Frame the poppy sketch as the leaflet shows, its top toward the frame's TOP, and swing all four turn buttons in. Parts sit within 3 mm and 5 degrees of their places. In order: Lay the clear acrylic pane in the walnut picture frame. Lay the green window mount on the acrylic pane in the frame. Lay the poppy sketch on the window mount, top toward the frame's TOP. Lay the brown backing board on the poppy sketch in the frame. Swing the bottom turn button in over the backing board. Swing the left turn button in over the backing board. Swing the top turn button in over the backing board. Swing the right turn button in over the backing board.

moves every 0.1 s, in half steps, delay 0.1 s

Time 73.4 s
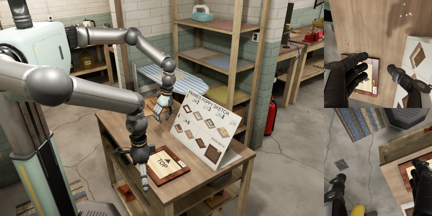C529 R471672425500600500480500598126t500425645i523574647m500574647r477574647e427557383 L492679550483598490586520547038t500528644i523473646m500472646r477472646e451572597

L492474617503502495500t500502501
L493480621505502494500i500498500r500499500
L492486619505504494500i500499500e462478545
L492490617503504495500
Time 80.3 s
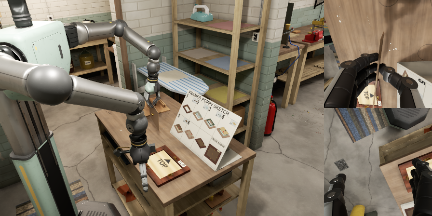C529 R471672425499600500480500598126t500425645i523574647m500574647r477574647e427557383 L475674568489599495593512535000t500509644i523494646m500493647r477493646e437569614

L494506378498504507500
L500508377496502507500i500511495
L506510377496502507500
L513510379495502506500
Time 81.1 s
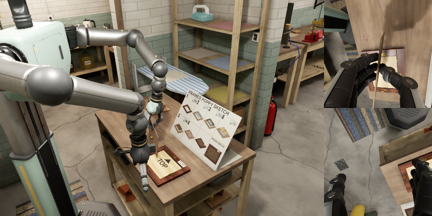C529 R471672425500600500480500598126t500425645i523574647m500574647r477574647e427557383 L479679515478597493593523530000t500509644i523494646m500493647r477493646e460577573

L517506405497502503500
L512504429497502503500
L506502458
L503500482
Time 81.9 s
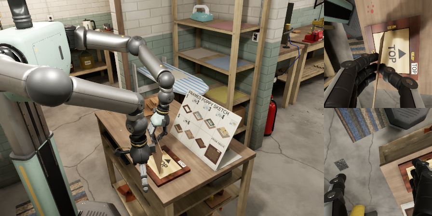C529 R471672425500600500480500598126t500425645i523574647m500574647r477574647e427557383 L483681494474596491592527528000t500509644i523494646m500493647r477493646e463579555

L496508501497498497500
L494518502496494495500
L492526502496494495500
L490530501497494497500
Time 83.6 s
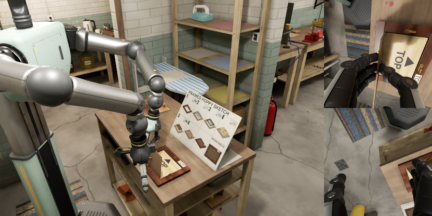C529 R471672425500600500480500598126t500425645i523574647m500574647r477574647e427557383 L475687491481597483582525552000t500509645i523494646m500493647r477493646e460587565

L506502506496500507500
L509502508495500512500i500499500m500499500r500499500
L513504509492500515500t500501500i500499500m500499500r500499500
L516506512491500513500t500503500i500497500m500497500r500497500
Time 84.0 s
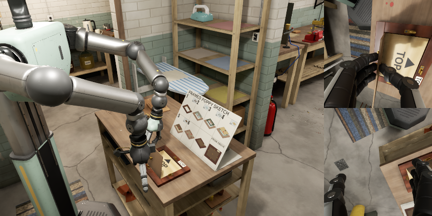C529 R471672425500600500480500598126t500425645i523574647m500574647r477574647e427557383 L477688493473594479579534551002t500511645i523492647m500492647r477491647e460588564

L521508514497502505500t500508500i500492500m500492500r500493500
L526514517503502497500t500511500i500489500m500490500r500490500
L528520517506504494500t500512500i500487500m500488500r500488500
L528530517508504491500t500512500i500487500m500488500r500488500
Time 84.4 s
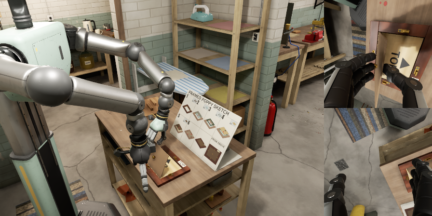C529 R471672425500600500480500598126t500425645i523574647m500574647r477574647e427557383 L483692496472594480580534549019t500520645i523483647m500483647r477482647e460589560

L526538515510504491500t500512500i500488500m500488500r500488500
L519546513508504491500t500512500i500488500m500488500r500488500
L513548509506502494500t500513500i500488500m500488500r500488500
L509548508503502495500t500513500i500489500m500489500r500489500
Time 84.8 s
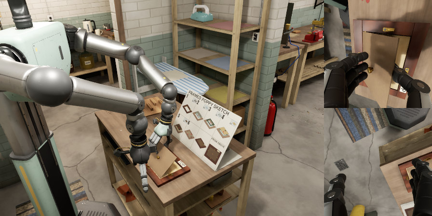C529 R471672425500600500480500598126t500425645i523574647m500574647r477574647e427557383 L488702499477596486583527549046t500533645i523469647m500469647r477468647e459592553

L503542503t500512499i500492500m500492499
L499536502t500510499
L504520505
L511508509m500499500
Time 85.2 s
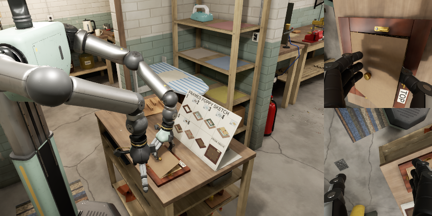C529 R471672425500600500480500598126t500425645i523574647m500574647r477574647e427557383 L489709499477596486583526549066t500545644i523462647m500462646r477461647e457597548

L516500512t500501500
L516498512
L516496512t500498500
L514496510t500496501
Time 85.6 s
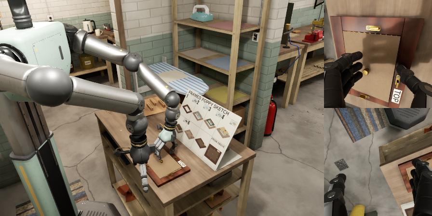C529 R471672425500600500480500598126t500425645i523574647m500574647r477574647e427557383 L493710502478596486583526549067t500546644i523461647m500461647r477461647e457597545

Lt500495501
hold
Lt500497500
L497498503
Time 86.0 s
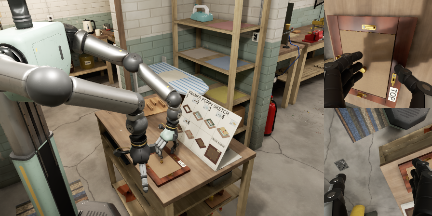C529 R471672425500600500480500598126t500425645i523574647m500574647r477574647e427557383 L495710502478597486583526549063t500541645i523461647m500461647r477461647e457597544

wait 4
L495498504
L494498508
hold
hold
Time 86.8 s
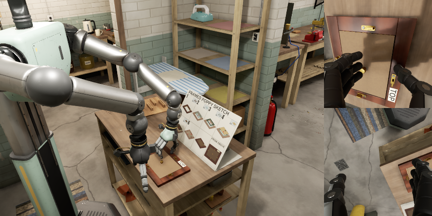C529 R471672424500600500480500598126t500425645i523574647m500574647r477574647e427557383 L494710503478597486583526549062t500541645i523461647m500461647r477461647e457597545

hold
R496504501501494498500 L496484501t500503500i500496500m500497500r500496500
R497512503501484498500 L494472500t500507500i500493500m500493500r500493500
R497522505499470498500 L489460497t500510500i500490500m500490500r500490500
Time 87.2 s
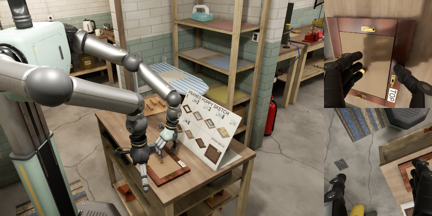C529 R471673425500600500477500597126t500425645i523574647m500574647r477574647e427557383 L494708503478597486583526549064t500541645i523460647m500460647r477460647e458595547

R498532507501456496500e506522506 L476456491502502499500t500512500i500488500m500488500r500489500
R497544509503444495500e499546498 L453464475502510499500t500513500i500488500m500488500r500488500
R494552508503436495500e497556497 L424478456501520498500t500514500i500488500m500488500r500488500
R494556508503430495500e501554504 L408486444503530495500t500513500i500488500m500488500r500488500
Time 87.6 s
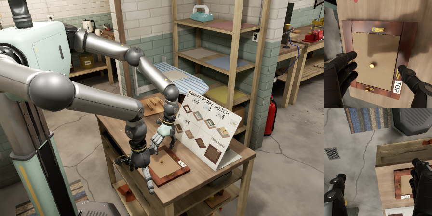C529 R471681426502600502444500583126t500425645i523574647m500574647r477574647e427565383 L487701499478597489586525545089t500554645i523447647m500447647r477447647e459591554

R498554507503430495500e502544508 L405490441503538495500t500512500i500488500m500488500r500488500e503490470
R497556509505428494500e500548508 L400496439503542495500t500514500i500489500m500490500r500488500
R499552509505430496500e499544509 L402496440502542493500t500512500m500488500
R496548507503438497500e505534515 L400498440500542494500t500507501i500492500r500493500
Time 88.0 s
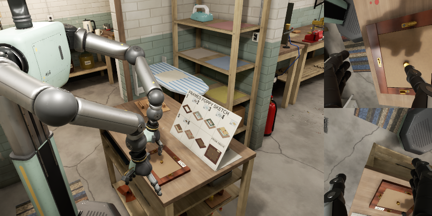C529 R471694428503600506410500544126t500425645i523574647m500574647r477574647e427575384 L467699486480598497596520519118t500569645i523432647m500433647r477432647e460590546

R498538507503450497500e507526517 L403498442500540494500t500504500r500495500
R498526507502464499500e504524513 L400498440500542494500t500502500m500499500
R497514505502478499500e500520506 L403498444500540494500t500502499i500499500r500499500
L411498450498536494500
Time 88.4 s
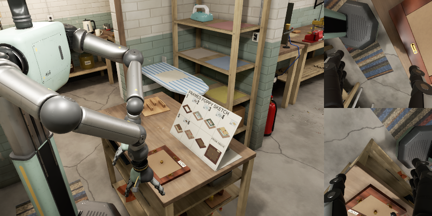C529 R471701429501600509401500512126t500425645i523574647m500574647r477574647e428580386 L446699473485599502598515488126t500575646i523426647m500426647r477426647e457591533

L421500455498532494500
L444498467499524496500
L463498480499514498500
L484498495498506499500
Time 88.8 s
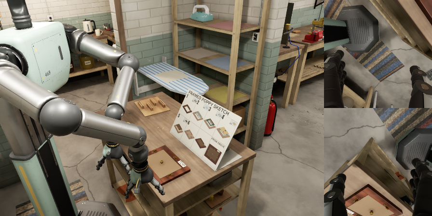C529 R470702429501600509400500509126t500425645i523574647m500574647r477574647e427580386 L431699464490599504594511468126t500575645i523426647m500426647r477426647e454592522

hold
L501498504500500500500
hold
hold
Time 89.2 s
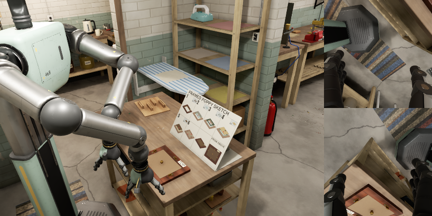C529 R471702429501600509400500509126t500425645i523574647m500574647r477574647e427580386 L430699463490599504594511466126t500575645i523426647m500426647r477426647e454592522

hold
hold
R499498504 L501500502
hold
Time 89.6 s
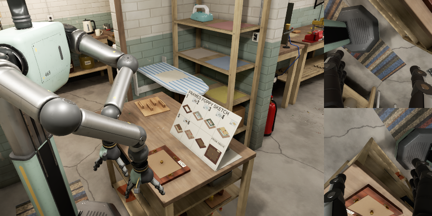C529 R471702429501600509400500509126t500425645i523574647m500574647r477574647e427580386 L430699463490599504594511466126t500575645i523426647m500426647r477426647e454592522

L501498502
R497498503
L499498502
hold
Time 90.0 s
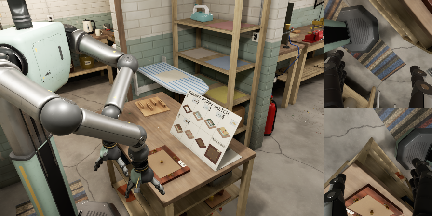C529 R471702429501600509400500509126t500425645i523574647m500574647r477574647e428580386 L431699463490599504594511466126t500575645i523426647m500426647r477426647e454592522

B500498503
B501494512
B502489525
B503483538
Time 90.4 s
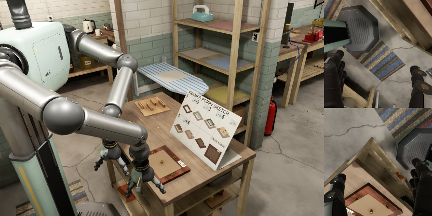C529 R473702432501600509400500506126t500425645i523574647m500574647r477574647e432580387 L432699464490599504595511470126t500575645i523426647m500426647r477426647e453592523

B505477549
B506473559
B506470566
B507467573
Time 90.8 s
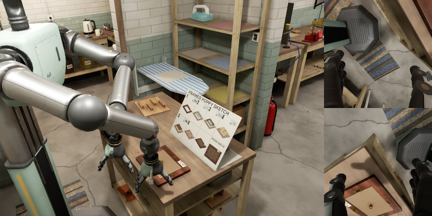C529 R483702442499600509401500489126t500425645i523574647m500574647r477574647e450580391 L437699467489599502598511486126t500575645i523426647m500426647r477426647e447592529

B508466575
B508466576
B508467574
B507470568
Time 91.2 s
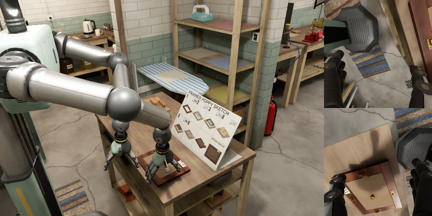C529 R493702458497600509406500467126t500425645i523574647m500574647r477574647e472580401 L443699472489599500599511509126t500575645i523426647m500426647r477426647e439592535

B506473562
B505477552
B504481542
B502486530
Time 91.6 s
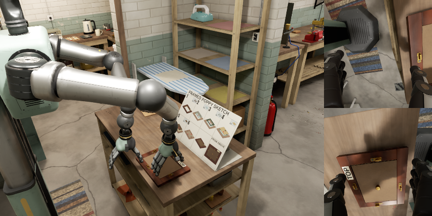C529 R498702472496600508413500452126t500425645i523574647m500574647r477574647e487580412 L446699477489599498596511525126t500575645i523426647m500426647r477426647e432592539

B501493517
hold
hold
hold
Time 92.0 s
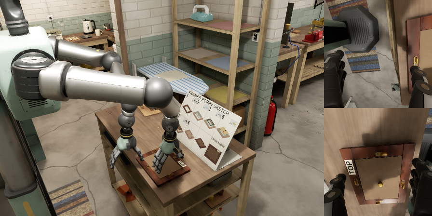C529 R499702474496600508414500449126t500425645i523574647m500574647r477574647e489580414 L446699478489599497595511528126t500575645i523426647m500426647r477426647e431592539

hold
hold
R499510498 L500510500
R501522496 L502524501
